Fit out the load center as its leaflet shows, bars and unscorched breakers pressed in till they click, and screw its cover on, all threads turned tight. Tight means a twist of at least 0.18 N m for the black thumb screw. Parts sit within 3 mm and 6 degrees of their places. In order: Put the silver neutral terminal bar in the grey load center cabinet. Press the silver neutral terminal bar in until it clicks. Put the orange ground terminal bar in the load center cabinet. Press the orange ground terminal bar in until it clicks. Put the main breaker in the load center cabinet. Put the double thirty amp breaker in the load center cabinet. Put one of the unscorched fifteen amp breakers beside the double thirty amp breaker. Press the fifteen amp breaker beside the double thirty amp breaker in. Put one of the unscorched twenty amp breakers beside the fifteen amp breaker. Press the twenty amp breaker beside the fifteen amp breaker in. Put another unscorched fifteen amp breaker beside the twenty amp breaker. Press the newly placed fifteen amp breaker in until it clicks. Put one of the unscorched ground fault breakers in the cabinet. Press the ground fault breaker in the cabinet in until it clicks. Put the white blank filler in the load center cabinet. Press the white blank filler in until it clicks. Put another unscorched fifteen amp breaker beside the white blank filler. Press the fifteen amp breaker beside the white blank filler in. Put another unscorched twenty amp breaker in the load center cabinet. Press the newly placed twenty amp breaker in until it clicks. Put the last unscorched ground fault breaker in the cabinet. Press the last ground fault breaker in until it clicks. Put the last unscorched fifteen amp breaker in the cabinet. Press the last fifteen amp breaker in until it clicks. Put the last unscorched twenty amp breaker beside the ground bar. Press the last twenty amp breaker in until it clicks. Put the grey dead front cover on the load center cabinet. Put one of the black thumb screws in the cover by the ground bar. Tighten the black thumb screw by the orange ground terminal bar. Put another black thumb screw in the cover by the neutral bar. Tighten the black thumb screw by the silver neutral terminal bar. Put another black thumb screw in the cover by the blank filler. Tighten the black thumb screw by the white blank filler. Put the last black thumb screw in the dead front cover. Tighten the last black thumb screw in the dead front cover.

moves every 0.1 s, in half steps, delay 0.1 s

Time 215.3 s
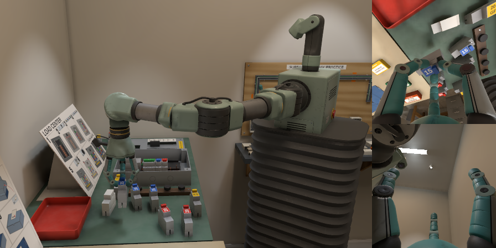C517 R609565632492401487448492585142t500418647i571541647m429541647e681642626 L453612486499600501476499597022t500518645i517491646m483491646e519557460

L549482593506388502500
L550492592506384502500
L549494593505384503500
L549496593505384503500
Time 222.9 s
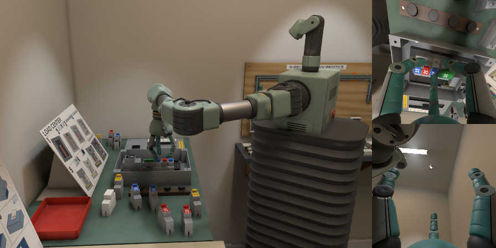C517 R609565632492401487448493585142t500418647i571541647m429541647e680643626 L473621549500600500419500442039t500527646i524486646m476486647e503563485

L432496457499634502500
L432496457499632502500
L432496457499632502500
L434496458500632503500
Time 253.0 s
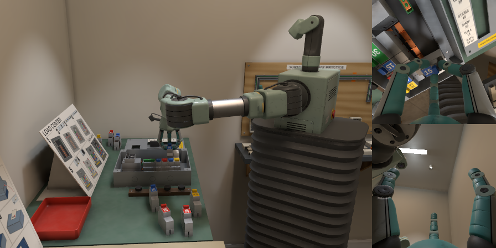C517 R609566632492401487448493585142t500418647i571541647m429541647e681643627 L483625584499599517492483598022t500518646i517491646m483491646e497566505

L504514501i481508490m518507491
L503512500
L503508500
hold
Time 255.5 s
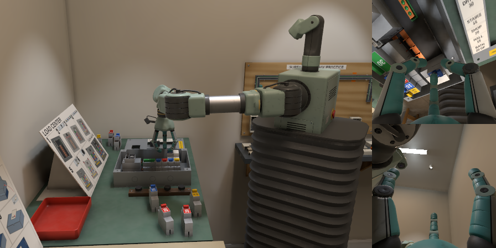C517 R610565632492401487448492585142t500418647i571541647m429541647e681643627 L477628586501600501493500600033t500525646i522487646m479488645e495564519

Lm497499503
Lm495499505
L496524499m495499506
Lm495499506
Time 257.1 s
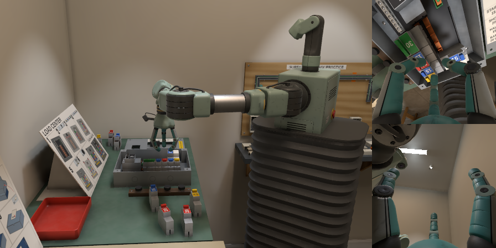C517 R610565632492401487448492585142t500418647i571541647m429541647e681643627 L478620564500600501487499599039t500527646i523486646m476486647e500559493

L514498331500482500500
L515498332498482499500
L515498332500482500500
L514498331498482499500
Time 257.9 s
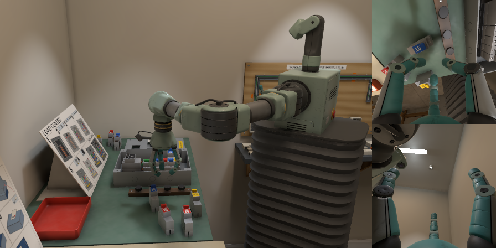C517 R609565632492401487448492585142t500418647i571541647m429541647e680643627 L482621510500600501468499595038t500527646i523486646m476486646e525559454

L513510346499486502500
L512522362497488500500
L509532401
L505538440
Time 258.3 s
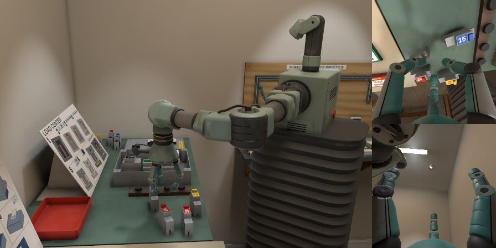C517 R610565632492401487448492585142t500418647i571541647m429541647e680643627 L484623480500600501460499591038t500527646i523486646m476486646e543559441

L504528473
L504514491500500500500
hold
hold
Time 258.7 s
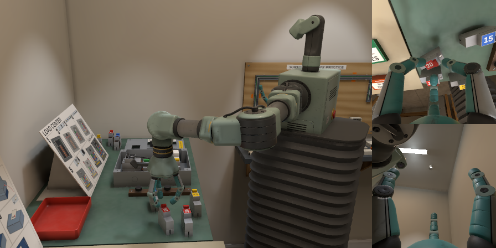C517 R609566632492401487448493585142t500418647i571541647m429541647e680643627 L484628475500600500459500591039t500527646i523486646m476486646e545559441

hold
L502496501
L502504501
L503520502
L506532502
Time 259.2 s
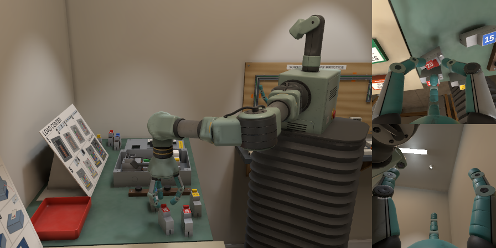C517 R609565632492401487448493585142t500418647i571541647m429541647e680643627 L484628475500600500459500591039t500527646i523486646m476486646e544559441

L506534502
L504524501t500493500i493504500m507504500
L504512501t500489500i490506500m510506500
Lt500490500m510506500
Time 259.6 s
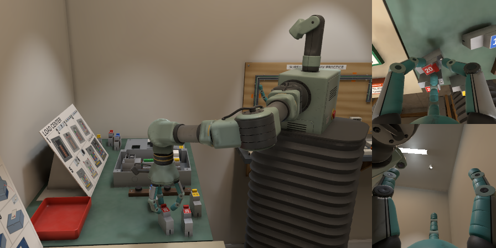C517 R609566632492401487448493585142t500418647i571541647m429541647e680643627 L484634475500600500459500591031t500523646i520488646m479488647e544559441

Lt500498499i496502498m504502498
L503498500t500494496i490506494m510505494
Lt500489493i483509489m516509489
L503488500t500487494i482510490m517509490
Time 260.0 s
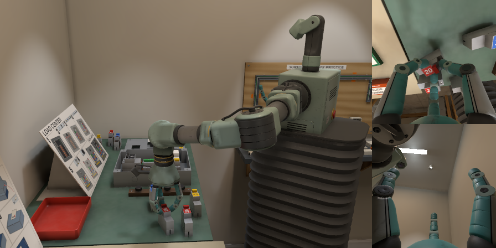C517 R610566632492401487448493585142t500418647i571541647m429541647e680643627 L484635475500600500459500591024t500520646i518490646m482490646e544559441

L502468501i483509490
L502434501t500489495
L502398501e506496495
L502372514e500496500
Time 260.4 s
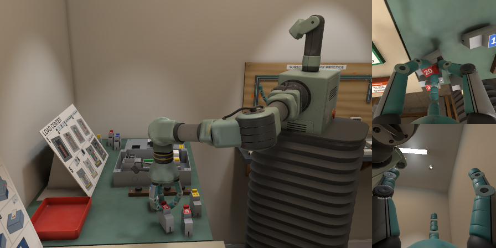C517 R609565632492401487448493585142t500418647i571541647m429541647e680643627 L484629475500600500459500591022t500519645i517491645m483491645e545559440

L501360537
L495380577502504501500
L489418620503510502500
L486458652506514502500
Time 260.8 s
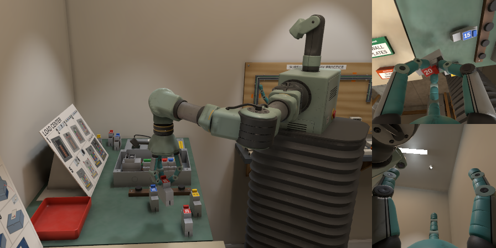C517 R610565632492401487448492585142t500418647i571541647m429541647e680643627 L484608483499600501460499592022t500519645i517491645m483491645e539558443

L485482668506516502500
L487492672508518503500
L485496673508518503500
L487496672509518501500e406500598
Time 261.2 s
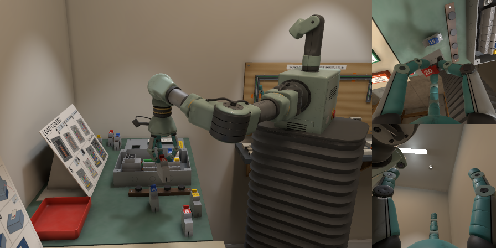C517 R609566632492401487448493585142t500418647i571541647m429541647e680643627 L480605511498600505469495595022t500519645i517491645m483491645e523558456

L485496673509518501500e410498608
L485496673510518502500
L485496673509518504500
L484496672509518504500
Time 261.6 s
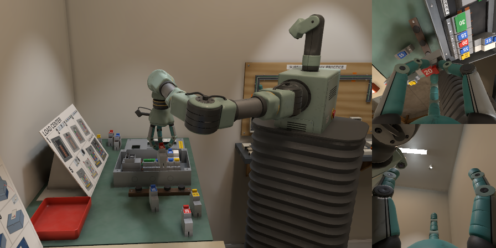C517 R609566632492401487448493585142t500418647i571541647m429541647e681642627 L477605540498600510480490597022t500519645i517491645m483491645e508558475

L487496672509518501500i483508491m517507492
L487502672509516501500
L489514668507514500500
L496544637
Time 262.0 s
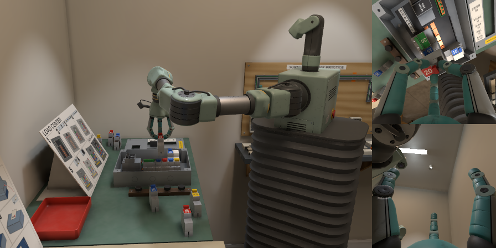C517 R609566632492401487448493585142t500418647i571541647m429541647e681642627 L474605569499599515489485598022t500518645i517491645m483490646e498559499

L509582585503504502500
L517600534
L520590507
L514560498
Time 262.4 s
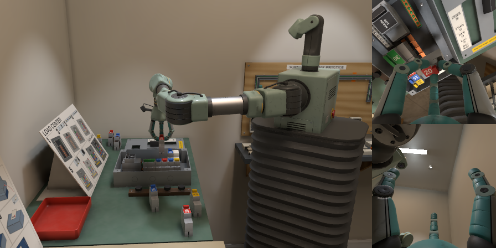C517 R609566633492401487448493585142t500418647i571541647m429541647e681642626 L475616584499599516492484598022t500518645i517491645m483490646e496565508

L508530499
hold
hold
hold
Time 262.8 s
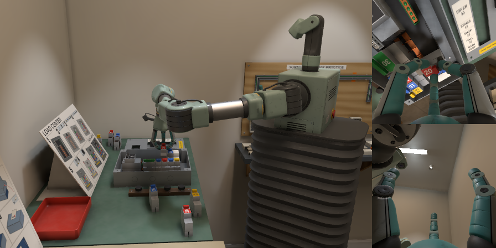C517 R610566632492401487448493585142t500418647i571541647m429541647e681642627 L476625584498599516492483598022t500518645i517491645m483490646e497570507

hold
L507498497501502498500
L510500497
L510506497500500497500
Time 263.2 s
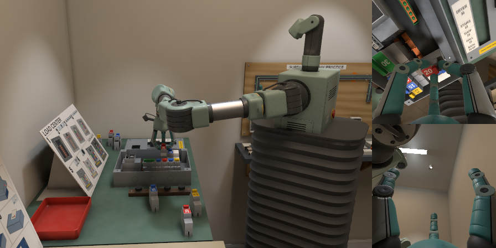C517 R610566632492401487448493585142t500418647i571541647m429541647e681642627 L476625584499599517492483598022t500518645i517491645m483490646e497570507

L507510497
L504514501
L503514500
hold
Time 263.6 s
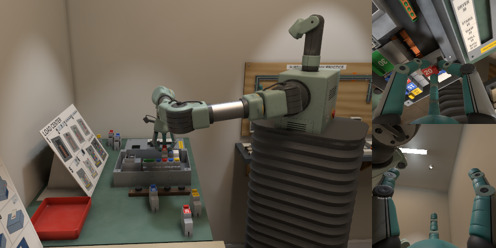C517 R610566632492401487448493585142t500418647i571541647m429541647e681642627 L477627584500599516492484598022t500518645i517491645m483490646e497571506

hold
L503498500i483507491m517507491
hold
hold
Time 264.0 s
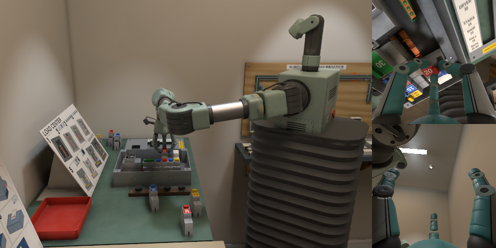C517 R609566632492401487448493585142t500418647i571541647m429541647e681642627 L477628584500599516492484598022t500518645i517491645m483490646e497572506

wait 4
L502498501t500495498i491504496m509504496
Lt500501500i499500500m501500500
Lt500502500i501499500m499499500
Lt500503500i502499500m498499500
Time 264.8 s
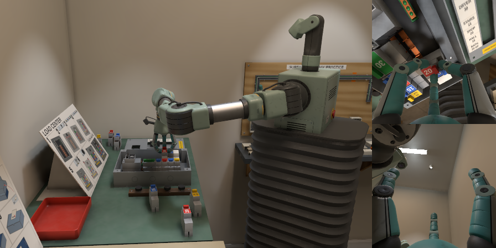C517 R610566632492401487448493585142t500418647i571541647m429541647e681642627 L477628584500599516492484598025t500520645i519490646m482490646e497572507

L504498501m498499500
hold
L503496502496500499500m497499501
L501494508486500500500
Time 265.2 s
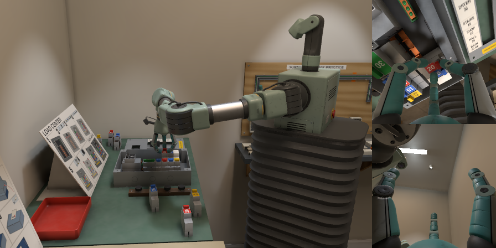C517 R609566632492401487448493585142t500418647i571541647m429541647e681642627 L477628584500599516492484598028t500522646i520489646m482489645e497572507

L502492514478500499500m496499501
L502490518474502499500
L487490515478502499500m499499500
L463494508t500502500i501499500
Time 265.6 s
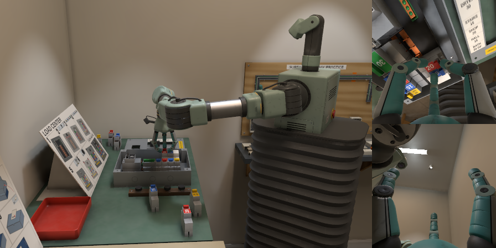C517 R609566632492401487448493585142t500418647i571541647m429541647e681642627 L477627586501600504493496600030t500522645i520489646m479488646e496567517

L456504501494500501500t500502501i502499500m500499500
L471518496t500502501
L490526498t500502501i501499501
L500528497
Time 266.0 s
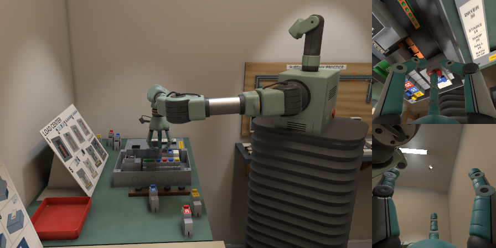C517 R610566632492401487448493585142t500418647i571541647m429541647e681642627 L471628586501600501493500600033t500524646i521488646m479488646e495567520

L501530498m498499502
L501528498
Lm495498505
Lm494498506
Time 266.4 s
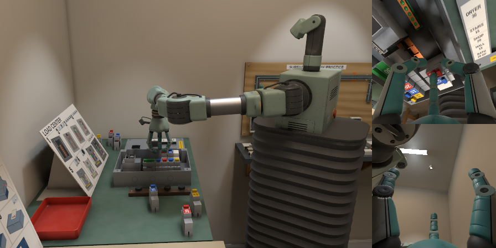C517 R610566632493401487448492585142t500418647i571541647m429541647e680642627 L472629586502600501493500600033t500525647i522487647m481488643e496568521

hold
Lm493498507
L497522498m493498507
L495508497m492498507
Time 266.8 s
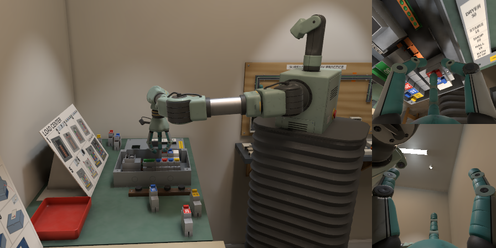C517 R610566632493401487448492585142t500418647i571541647m429541647e680643627 L472629586502600500493500600033t500525647i522487647m481488643e495568521

L495492497t500502500i502499500m489497507
L497478493m489496506
L506466485m490496504
L523456453
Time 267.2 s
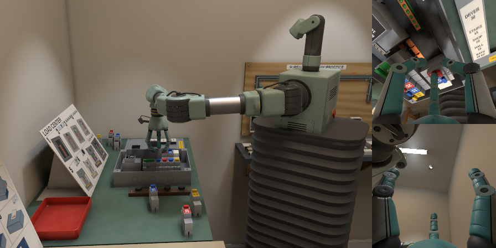C517 R609566633492401487448493585142t500418647i571541647m429541647e680643627 L471628587502600500493500600038t500527647i523487647m476487649e495566521

L540454418502498504500m502500498
L556466383500496503500m506502496
L562482363500494500500m506502496
L566494351500492500500
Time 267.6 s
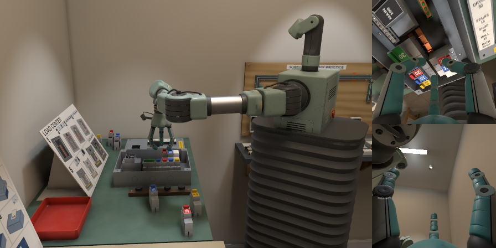C517 R610565632492401487448492585142t500418647i571541647m429541647e681642627 L477621572499600501492499600040t500527647i524486647m474486648e498562501

L567498349498492499500
L568498348498492499500
L570498349498494499500
L570498349498494499500
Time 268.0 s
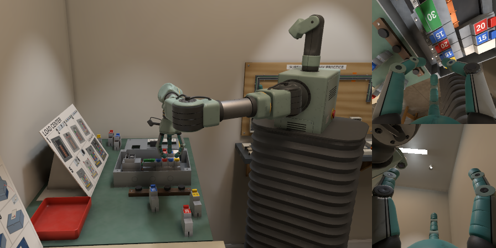C517 R609565632492401487448492585142t500418647i571541647m429541647e681642627 L488621547499600501487499599039t500527647i524486647m476486647e508562475

L572498350498492499500
L570498349500492497500
L570502351500492500500
L565512362500494500500
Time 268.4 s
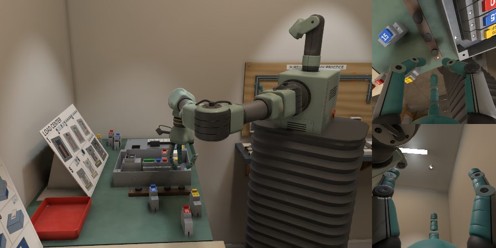C517 R609565632492401487448492585142t500418647i571541647m429541647e681642627 L499621521500600501483499599039t500527647i524486647m476486647e527560452

L558522379
L541532414
L524536448
L513528478
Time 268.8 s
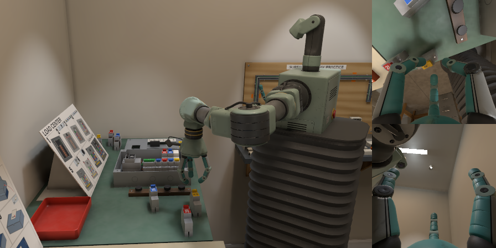C517 R610565632492401487448492585142t500418647i571541647m429541647e680643627 L508625502499600501481499598039t500527647i524486647m476486647e544557441

hold
hold
L503498500
hold
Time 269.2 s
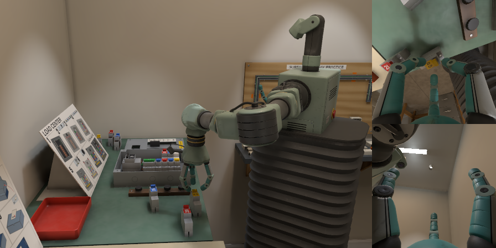C517 R609566632492401487448493585142t500418647i571541647m429541647e680643627 L509628500500600500481499598039t500527647i524486647m476486647e545557440

hold
L502514501498498499500
L503528500
L503536500
L504530501500498500500t500496500i495502500m504502500
